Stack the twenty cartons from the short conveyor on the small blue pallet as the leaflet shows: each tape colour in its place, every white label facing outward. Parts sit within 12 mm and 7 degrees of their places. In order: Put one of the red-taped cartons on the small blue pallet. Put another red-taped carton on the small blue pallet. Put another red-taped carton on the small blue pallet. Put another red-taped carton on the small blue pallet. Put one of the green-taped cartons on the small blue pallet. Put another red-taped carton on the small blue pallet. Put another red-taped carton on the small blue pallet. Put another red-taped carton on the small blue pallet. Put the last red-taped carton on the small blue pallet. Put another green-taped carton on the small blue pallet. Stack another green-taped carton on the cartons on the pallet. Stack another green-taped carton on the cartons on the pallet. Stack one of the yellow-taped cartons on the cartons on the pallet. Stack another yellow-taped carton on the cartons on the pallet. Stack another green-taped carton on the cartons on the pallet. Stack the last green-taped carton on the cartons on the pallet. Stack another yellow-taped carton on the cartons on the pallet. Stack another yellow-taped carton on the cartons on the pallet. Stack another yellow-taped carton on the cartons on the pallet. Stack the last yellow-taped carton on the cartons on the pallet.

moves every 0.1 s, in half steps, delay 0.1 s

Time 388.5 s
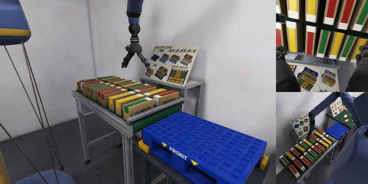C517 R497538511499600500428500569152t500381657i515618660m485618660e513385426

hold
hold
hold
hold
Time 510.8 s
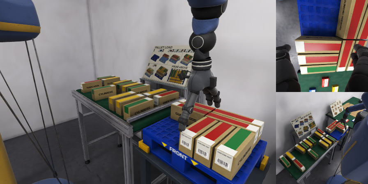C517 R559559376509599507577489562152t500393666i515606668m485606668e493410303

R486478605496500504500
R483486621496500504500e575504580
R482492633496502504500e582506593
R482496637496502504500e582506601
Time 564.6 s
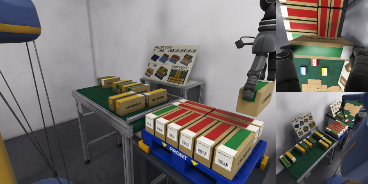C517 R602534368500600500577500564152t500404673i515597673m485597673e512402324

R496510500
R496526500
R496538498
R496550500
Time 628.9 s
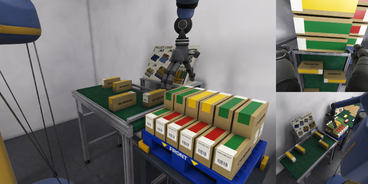C517 R553541428501600501423501437152t500392666i515606668m485606668e519409335

R447476583
R436492602498498502500
R429502612
R425506619500496500500
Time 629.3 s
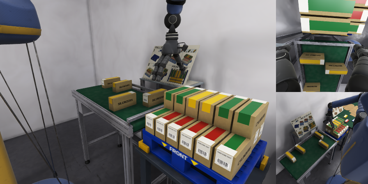C517 R541537446500600500423500436152t500393666i515606668m485606668e527409351

R425508615
R425510615
R427512615e536496628
R427514613502498500500e530490630
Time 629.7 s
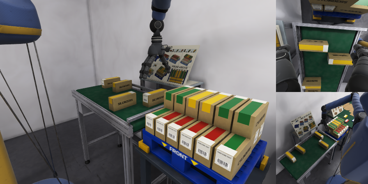C517 R526540471500600499424500435152t500393666i515606668m485606668e535410377

R427514617502496500500e522496635
R427516615
R427514613
R427514613
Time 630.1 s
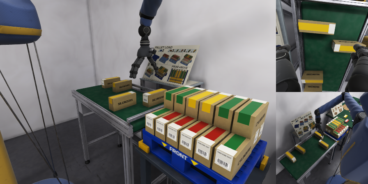C517 R511544495501600500425500434152t500393666i515606668m485606668e539410407

R425516613500498500500e492512639
R427514615502496500500e484512637
R427514615e478516630
R427516615502498500500e472524626
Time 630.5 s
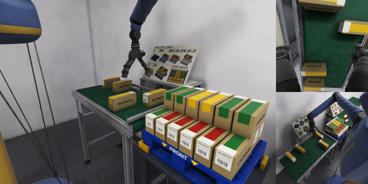C517 R495548519500600499426500433152t500393666i515606668m485606668e535413437

R427514615e464522628
R427516613500498500500e457524625
R427514615e451524621
R430516606502498500500e449522611
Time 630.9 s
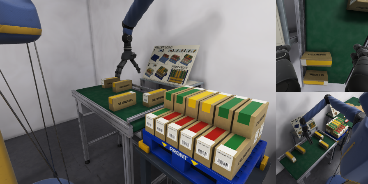C517 R480552544500600499427499432152t500393666i515606668m485606668e526417464

R438516598e450520597
R450518573502498500500
R463518552
R482514527
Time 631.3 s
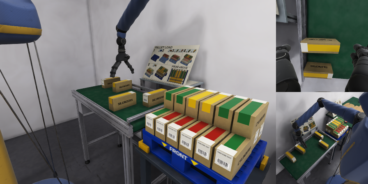C517 R468556562500600499427499431152t500393666i515606668m485606668e516421481

R491510511
R498504500
hold
R498498500
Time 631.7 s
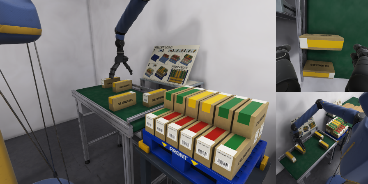C517 R467559565500600499428499431152t500393666i515606668m485606668e515422482

hold
hold
hold
hold
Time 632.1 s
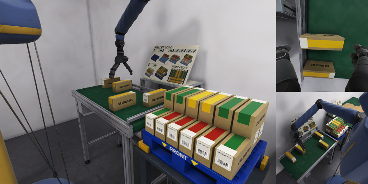C517 R467559565500600500428500431152t500393666i515606668m485606668e515422483

hold
R498496498
hold
R498496498
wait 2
R498506498
R498516498500498500500
R498530498
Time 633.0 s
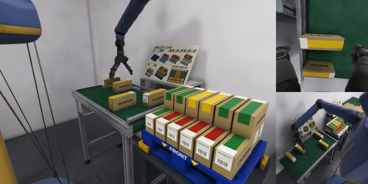C517 R467560565500600500428500431152t500393666i515606668m485606668e515423482

R500540500502496498500
R498546498
R498544498
R498534498500500500500
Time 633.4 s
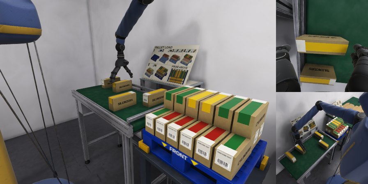C517 R467569565500600500429500430152t500393666i515606668m485606668e513429484

R498520498e494514504
R498508498e496504504
hold
hold
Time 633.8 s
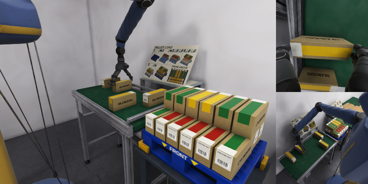C517 R467573565500600500429500429152t500393666i515606668m485606668e513430484

hold
R498498500t500502502i500496503m500496503
Rt500510507i500488508m500488508
Rt500510507
Rt500511507i500488507m500488507
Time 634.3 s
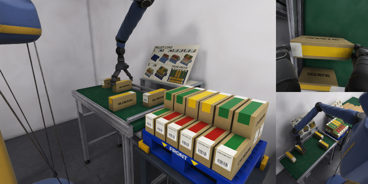C517 R467573565500600500429500430152t500397670i515601672m485601672e513430484

Rt500503502i500496502m500496502
Rt500515506i500487505m500488505
Rt500528509i500478507m500478507
Rt500532510i500474508m500474508
Rt500531510i500474509m500474509
R498490498
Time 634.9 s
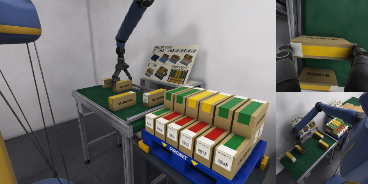C517 R467573565500600500429500429152t500404673i515596674m485596674e513430484

R498478498
R498450500
R498418500
R498388498
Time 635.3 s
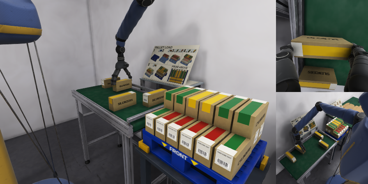C517 R467567565500600500429500430152t500404673i515595674m485595675e515425483

R497378490500502500500e521434481
R506386474498506500500e524436470
R519408451498512500500e533452448
R537438422498518500500e543470421
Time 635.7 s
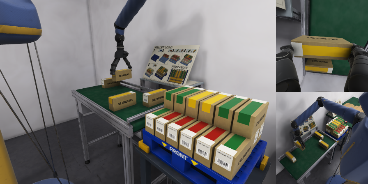C517 R469544561501600501427501432152t500404673i515595675m485595675e521412474

R548464397498522502500e550486397
R553480381498526502500e549492385
R557484376498528500500
R555486375498528500500
